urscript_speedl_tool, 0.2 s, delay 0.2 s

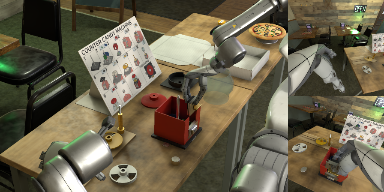R 171 914 1402, -17 93 -33, -85 3 52, 15, tips 16 34 134, 25 65 135, 6 66 135, -12 65 131. L -154 700 798, 22 84 50, 91 0 -40, 104, tips 9 10 133, 25 -112 135, 6 -113 135, -11 -113 131. Base. Camera 1092, 0 54 84, 100 0 0

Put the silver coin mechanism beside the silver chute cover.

speedl(in_tool([-0.013, 0.002, 0.034, 0.00, 0.00, 0.00]), a=5) # right
rq_move(254) # right
set_thumb([-0.005, 0.000, 0.000]) # right
set_index([0.000, 0.000, 0.000]) # right
set_middle([0.000, 0.000, 0.000]) # right
set_ring([0.000, 0.000, 0.000]) # right
speedl(in_tool([0.000, 0.000, 0.000, 0.00, 0.00, 0.00]), a=5) # left
rq_move(0) # left
set_thumb([0.000, 0.000, 0.000]) # left
set_index([0.000, 0.000, 0.000]) # left
set_middle([0.000, 0.000, 0.000]) # left
set_ring([0.000, 0.000, 0.000]) # left
set_base([0.000, 0.000, 0.00])
